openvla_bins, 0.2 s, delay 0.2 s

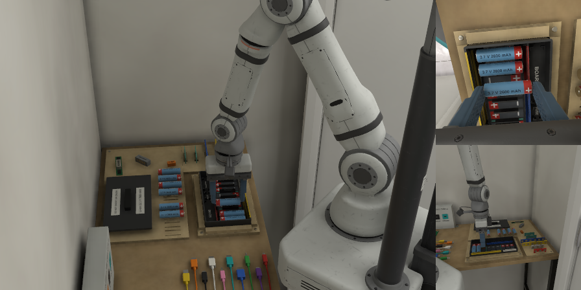R 26 135 1655, -1 82 57, -100 5 -9, 64. Base. Camera 1102, 0 -83 -56

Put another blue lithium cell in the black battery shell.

131 134 132 128 128 128 126 128 128 128
